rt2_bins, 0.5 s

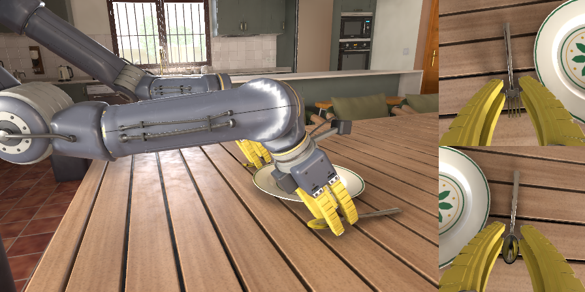R 837 -184 18, 52 13 -84, 23 -97 0, 26. L 759 146 16, 50 12 -86, 23 -97 0, 26. Camera 635 -626 283, 1 96 -27, 100 -2 -4

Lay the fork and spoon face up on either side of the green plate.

0 128 128 126 128 128 128 212 128 128 126 128 128 128 211
